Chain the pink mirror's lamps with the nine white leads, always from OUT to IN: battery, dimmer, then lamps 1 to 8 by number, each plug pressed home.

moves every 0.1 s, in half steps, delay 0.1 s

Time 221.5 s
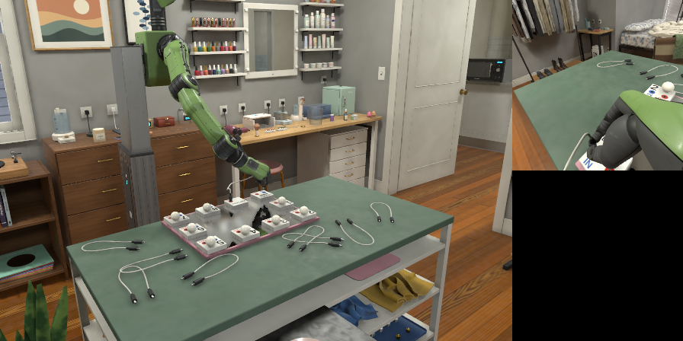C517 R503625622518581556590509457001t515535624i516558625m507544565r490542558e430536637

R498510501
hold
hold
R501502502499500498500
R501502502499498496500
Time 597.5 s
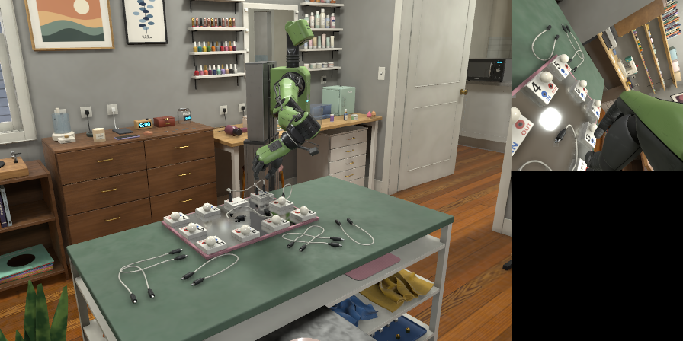C517 R502602570473588539411492455012t515528624i515566625m506543574r490540566e527560636

R512552527519494507500
R520574533522492511500
R518580532517494512500
R516576531513494510500
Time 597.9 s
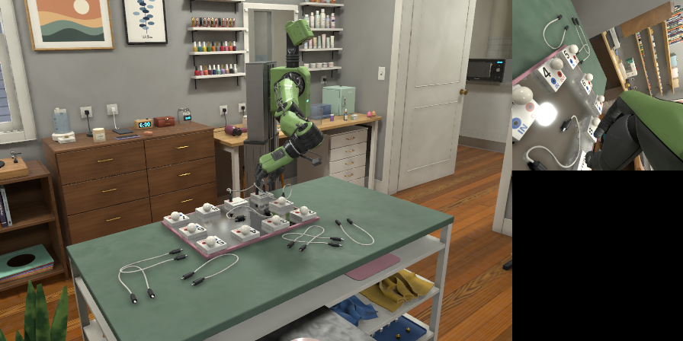C517 R504611574467582547413493451012t515528624i515566625m506543574r490540566e529565637

R510564528509496508500
R508546522507498505500
R504530515
R502512506501500502500
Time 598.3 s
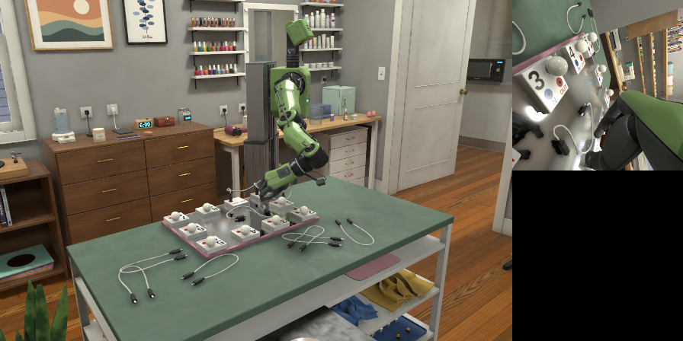C517 R506624580461576552415492448012t515528624i515566625m506543574r490540566e532573640

hold
hold
R500500500
R500506500t500503500i500497500
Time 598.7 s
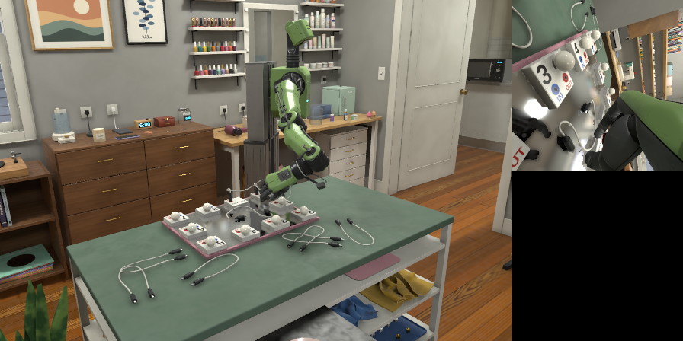C517 R506626581461575553415492448012t515528624i515566625m506543574r490540566e532574640

R501532502495500497500i500496500
R503558500489502493500t500499500i499500500
R501560502491500495500t500504499i500496499m500500499r500500499
R500542500495498497500t500502500i500499500m500500501r499500500
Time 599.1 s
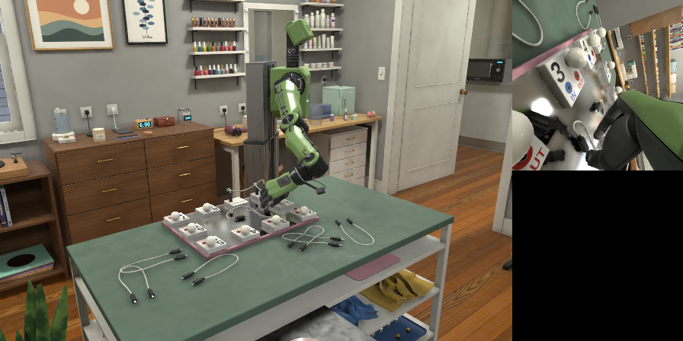C517 R506634581463579550414492449009t515529624i515564625m506544574r490540566e534575641

R500520500i500497500m501500500r499500500
R500508500499500498500t502505499i501493498m500500498r500500498
Rt504509498i502488496m500500497r501500497
Ri502490497m500500497
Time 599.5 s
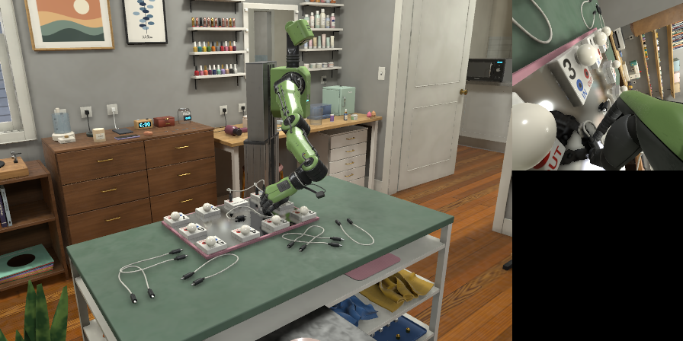C517 R506637581464580548415492448002t512534623i516559624m506544573r490540565e535577641

Rm500500497r500500497
Rt503508498m500500497r500500497
Rt503509498i501492498m500500497
Rm500500497r500500497
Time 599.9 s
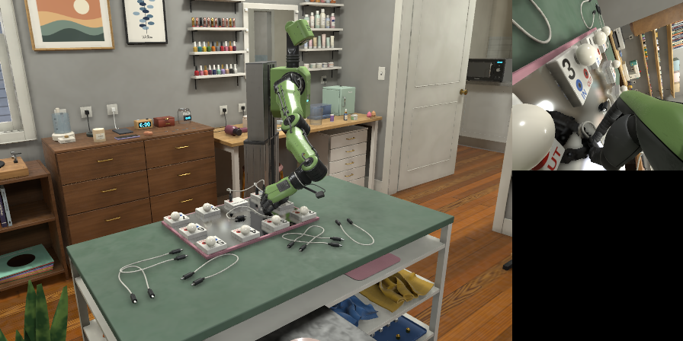C517 R506637581464580548415492448000t513535623i516557624m506544568r490540560e535576641

hold
Rt504510497i502491497m500500497r500501497
hold
hold
Rm500501498r500501499
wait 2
R502502499r499501499
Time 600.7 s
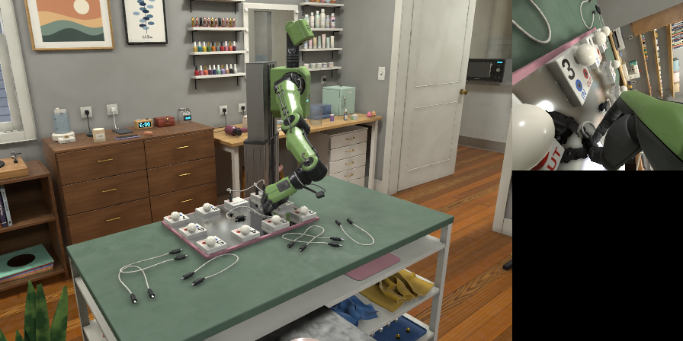C517 R506637581464580548415492448000t513536623i517556624m507545563r490542556e535577641

R502494499
R500484500503502500500
R500470500504504502500t502509498i501492498
R501466502t501505499i500496499
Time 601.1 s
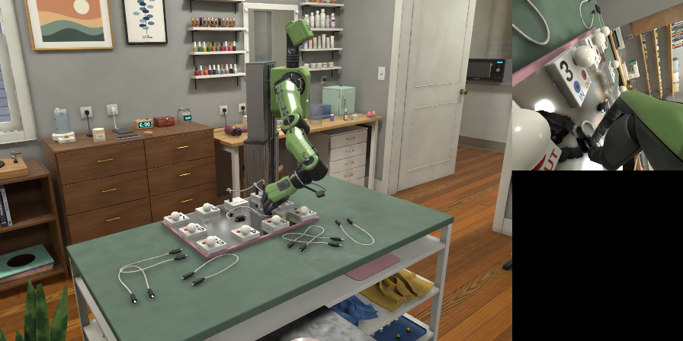C517 R506635581464579549414492449000t514536623i517557625m507545563r489543555e535576641

R500474500501502502500t501503499i500497499m500500501r501500501
R498486501m500500502r501499502
hold
Rt501505499i500496499r500499502
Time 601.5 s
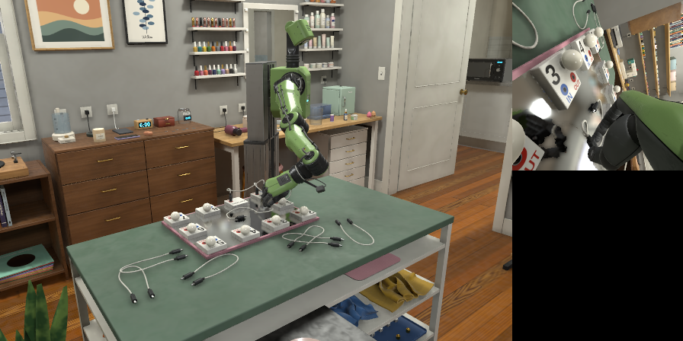C517 R506630581464578550414492450001t514535623i517557625m507545564r490542557e534575640

hold
hold
R500498500
R500508500
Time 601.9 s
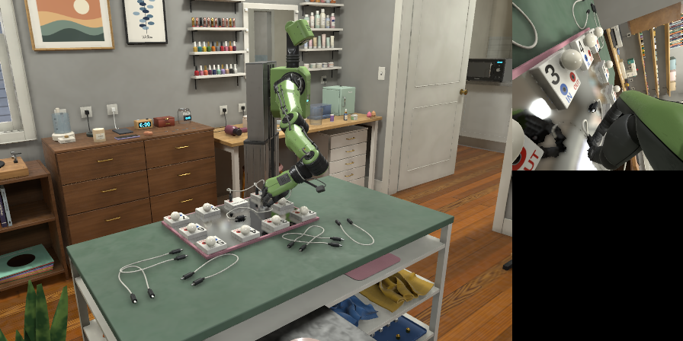C517 R506630581464578550414492450001t514535624i516558625m507545565r490542558e534574640

R500524500499498498500
R501534502497496500500
R501528502497498500500t500504499i501495498m500499501
R501516502499498498500t500502499i501497499m500500501
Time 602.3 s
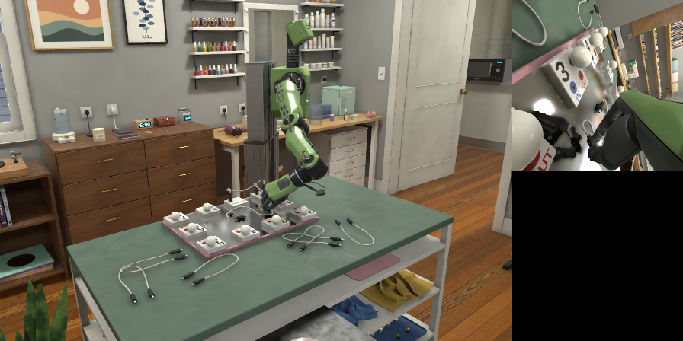C517 R506635581463579549414492449001t514535624i516558625m507545565r490542558e535576641

R500506500t500501500i500501500m500501500
Rt500499500i499502500m500501499
Rt500497500i499503500
Rt500496500i499504500
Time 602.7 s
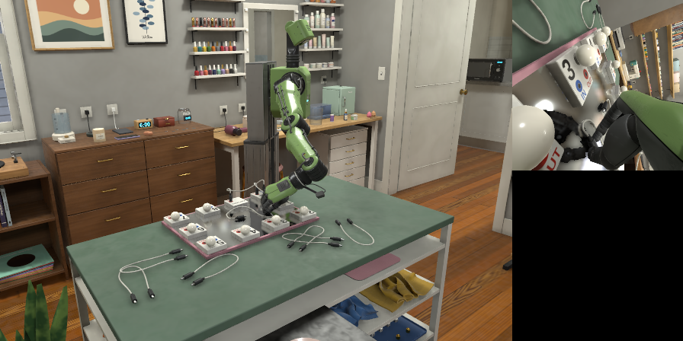C517 R506636581464580548415492448003t514534624i516559625m507545565r490542558e535576641

Rt501495500i500505500m500500502r500499502
Rt501496500i500505500m500501503r500499505
Rt502496500m500499506r500499505
R500484500501502502500t501496501m499499504r500500505
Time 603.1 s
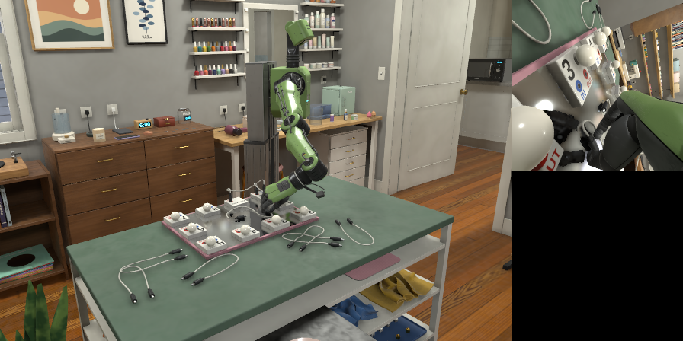C517 R506636581464580548415492448010t514530624i516565625m507546567r490541562e535576641

R502458499503504503500t501496501m499500502r500500503
R500446500504504502500t500499500i499500500m500500502
R500456500504504502500t500501500m500500502
R500474503t500502500
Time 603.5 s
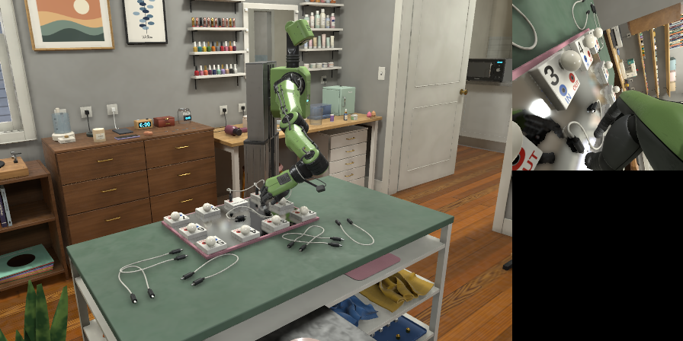C517 R506629581464578551414492450014t515526624i515566625m506544571r490540565e534574640

Rm500500502
hold
hold
R500530500497498500500t500501500m500499501
R501558502495494497500t501505499i501495499m500499500
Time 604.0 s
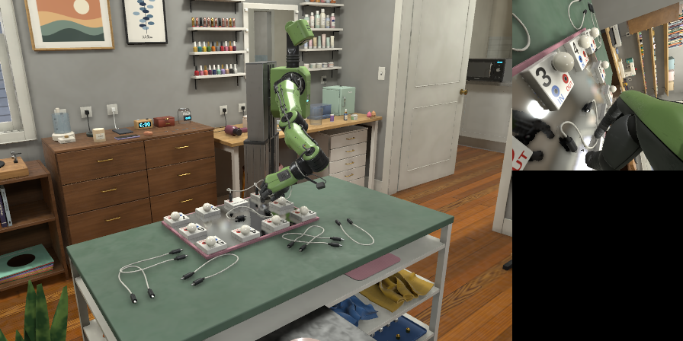C517 R506626581464577552413492451012t515528624i515566625m506544573r490540565e533573640

R503560500495494497500t500503500i500498500m500500501r500500501
R502538499t500502500
R500518500t500506499i501495499m500500498r500500498
R501508502499500498500t501499500i500500501m499500500r500499500
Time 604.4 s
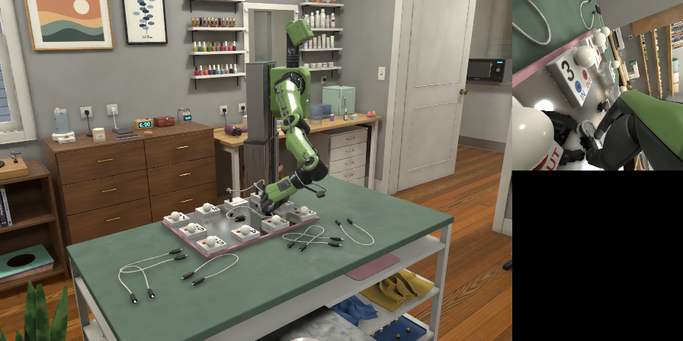C517 R507636581463580548415492448007t514532624i515564625m506544574r490540566e535576641

R500506500t503503499i501496499m500500499r500500499
Rt504507498i501492498m500500497r500500497
Rt504511497i502489496
Rt503509498i501491497m500500497r500500497
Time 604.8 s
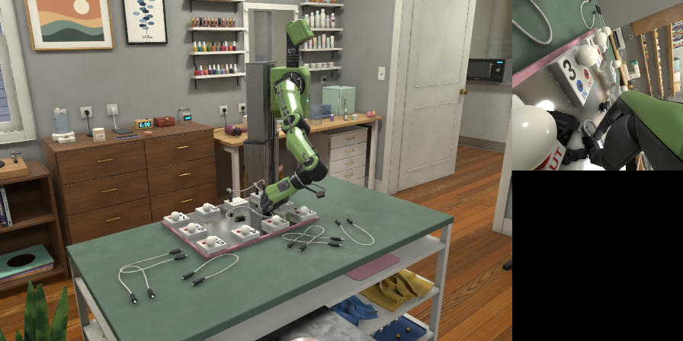C517 R507637581464580548415492449001t513535623i516560624m506544572r490540564e536576641

Rm500500497r500500497
Rm500500497
Rm500500497r500501497
hold
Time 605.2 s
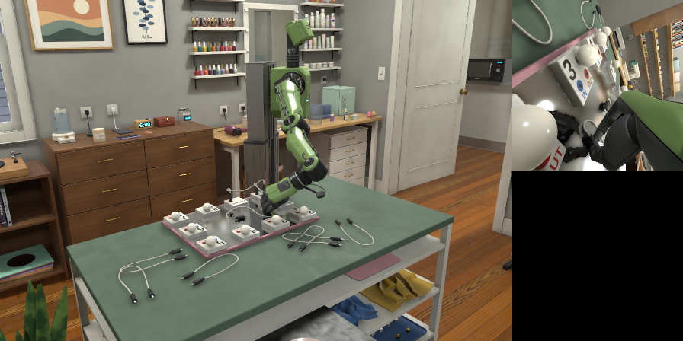C517 R507637581464580548415492449000t513537623i516559624m506544568r490540560e535577641

Ri501491497m500500497r500501497
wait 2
Rm500501498r500501499
hold
R500504500
R500496500501500502500
R500486500
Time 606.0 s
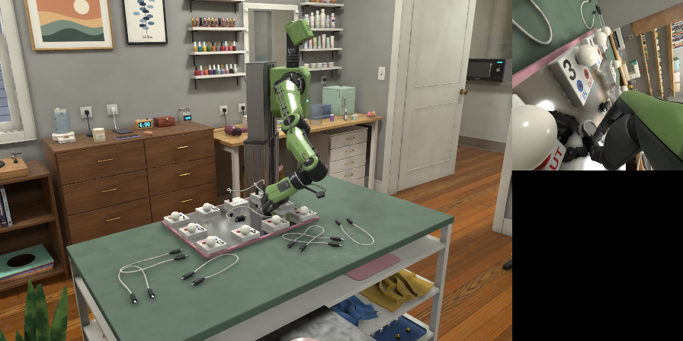C517 R507637581464580548415492449000t513537623i516559624m507545563r490542556e536577641

R499474498503502500500t502506498i501494498r500501500
R500466500503504500500t501503500i500498500
R501470502t500502500i500499500m500500501r500500501
R501480502501502502500m500500502r500499502
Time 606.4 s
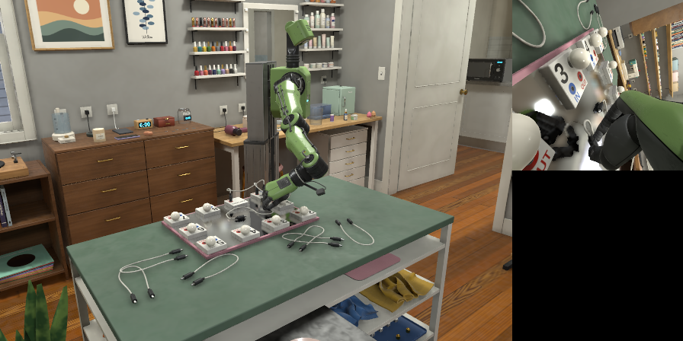C517 R507633581464579550414492450000t514536623i516559624m507545563r490543556e535575640

R500490500501500502500t500503499i500496499
Rm500499502
Rr500500501
hold
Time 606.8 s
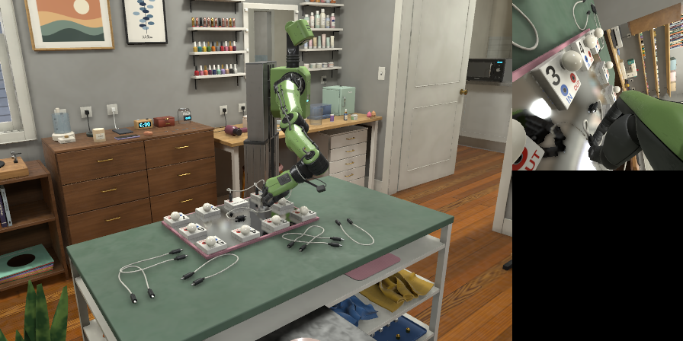C517 R507630581464578550414492450001t514536623i516559625m507544565r490542558e534574640

R501496502
R509474508504504502500
R520452515508506504500
R531458521513508494500
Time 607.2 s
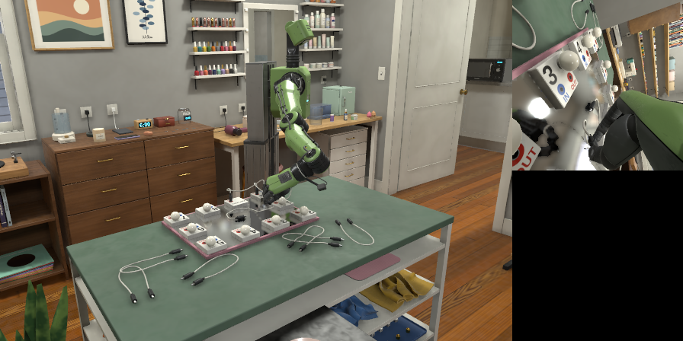C517 R508627581464577552413492451000t514536623i516559625m507544565r490542558e534574640

R536480527518510485500t500505499i501496499
R540494529523510478500t500504499i501497499m500501500
R540500529521508478500
R528506521514506486500
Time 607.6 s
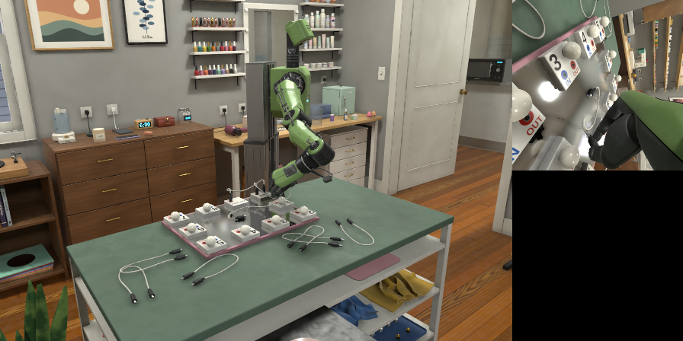C517 R516622587475573564410508457000t513537623i516559625m507544565r490542558e536571639

R512514511
R501514504
R500508500500500500500
R500504500
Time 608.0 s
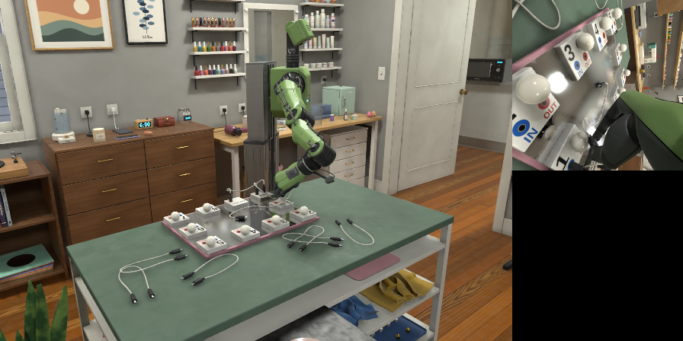C517 R518625589480571567410514459000t513537623i516559625m507545565r490542558e539569639

hold
hold
hold
R502498499t500503499m500500501
R502498499499500498500t501502500i500498500m500499502r500499501
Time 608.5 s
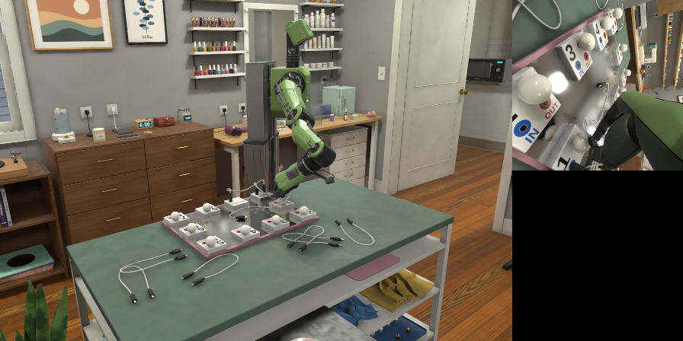C517 R519625589480571567410514458000t513537623i516559625m507545565r490542558e540569639

R502502499
Rr500499501
Rt500503499i500496499r500500501
R500502500m500500501
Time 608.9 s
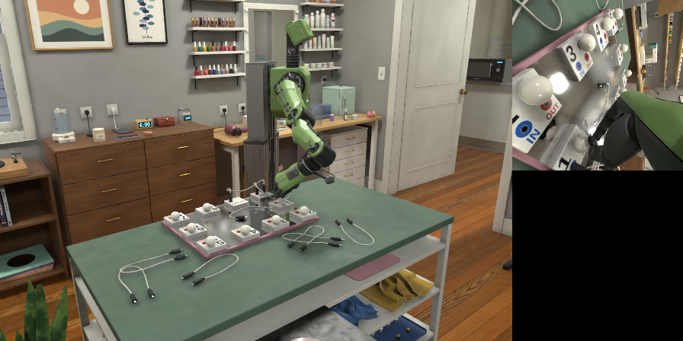C517 R519625589480572567410514458000t514537624i516560625m507544567r490541560e540569639

hold
hold
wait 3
R501502502
hold
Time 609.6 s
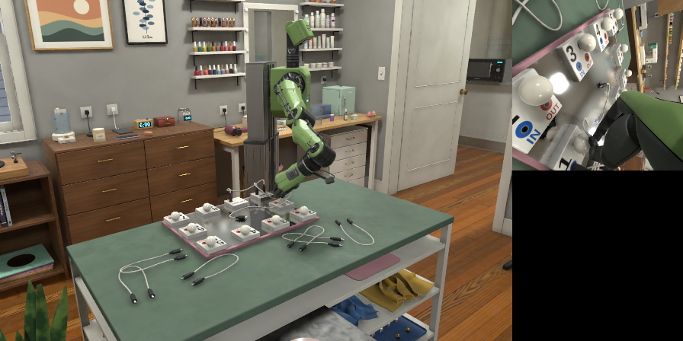C517 R519625589480572567410514458000t513537624i516559625m507543568r490542560e540569639

hold
hold
hold
hold
Rt502506498i501493498
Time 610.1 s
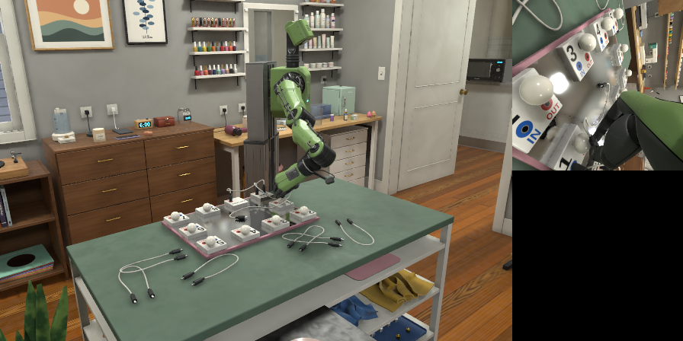C517 R519626589480572567410514458000t513537623i516560625m507543568r490542560e540569639

R500500500t502511497i502489497m500501498r500500499
R500496500i502488496m500500497r500501498
R497490497r500501497
R490478490t502509497i501490496m500500497
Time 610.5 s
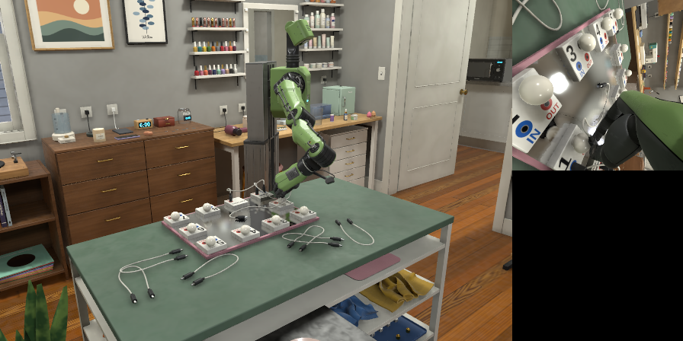C517 R519625589480572567410514458000t513538624i516559625m507544566r490542559e540569639

R481470487497498500500t502505498i501495498r500501498e485490494
R484478490t502504499i501496499m500501500r500500499e490484498
Rr500500501
Rt501505499m500500502r500499502
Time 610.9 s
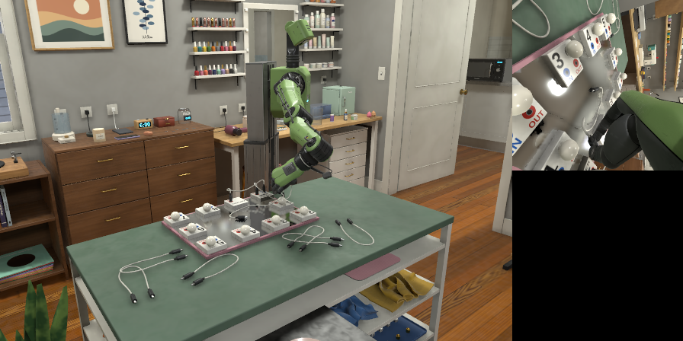C517 R516621587480573566411514457000t513537624i516559625m507544564r490543556e537567638

hold
hold
R500498500
R501494502
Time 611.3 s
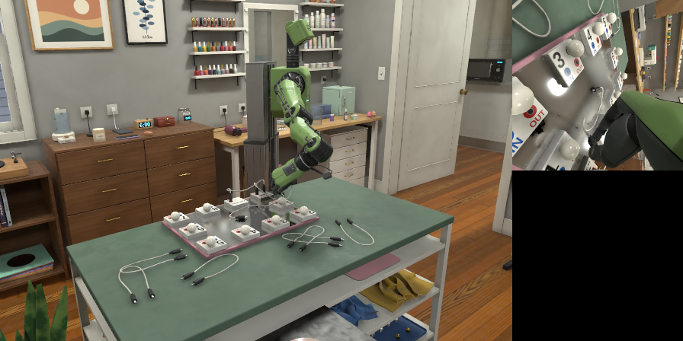C517 R516621587480572566411514457000t513537624i516559625m507544565r490542558e538567638

R501482502e500482500
R500468500e500468500
R498464501e500462500
R500474503e500472500
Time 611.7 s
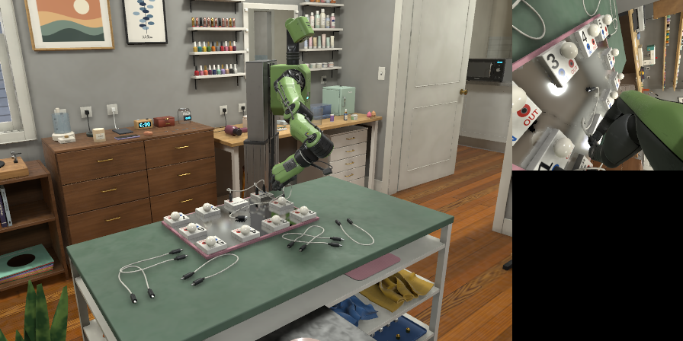C517 R516617587480573566411514457000t513537624i516559625m507544565r490542558e538564638

R501488502
hold
hold
hold
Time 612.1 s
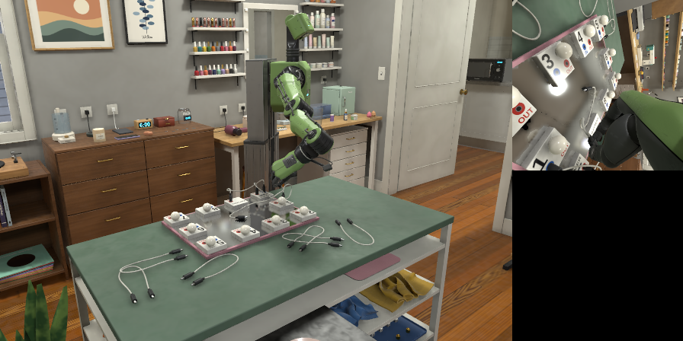C517 R516614587480572566411514457000t513537624i516559625m507544565r490542558e538561638

hold
R497494500502498499500
R496492495503494497500
R495490494505492496500
R492488494506488495500
